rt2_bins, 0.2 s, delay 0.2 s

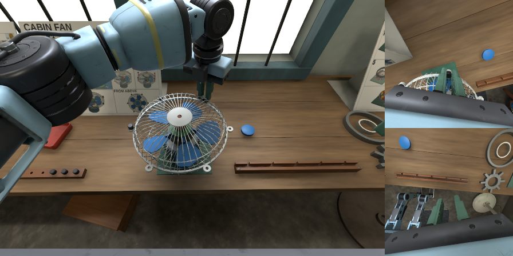R 414 -386 996, 0 0 -100, 33 -94 0, 27. L 590 -36 919, 0 0 -100, -51 -86 0, 13. Base. Head 0 52. Camera 204 0 1260, 62 0 -79, 0 -100 0

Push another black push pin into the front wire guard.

0 128 128 128 128 128 128 194 128 128 128 128 128 128 191 128 128 128 128 128
